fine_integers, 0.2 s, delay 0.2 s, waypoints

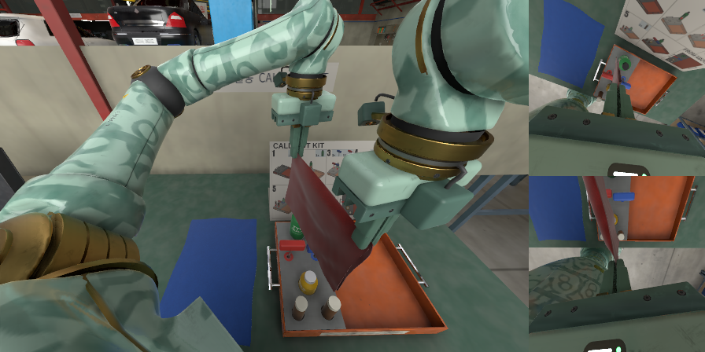R 330 41 355, -1 -1 -100, 81 -58 0, 3. L 457 224 359, 0 -1 -100, 80 -60 0, 3. Base. Head 40 38. Camera 143 57 560, 60 51 -62, 64 -77 0
33033,4051,35522,27912,14348,-185,261,45664,22439,35855,28033,14072,-28,259,0,0,0,6985,6626

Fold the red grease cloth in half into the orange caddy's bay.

33038,3988,35489,27942,14425,-120,420,45578,22381,35833,27970,14198,11,417,4390,-5497,-2395,6975,6626
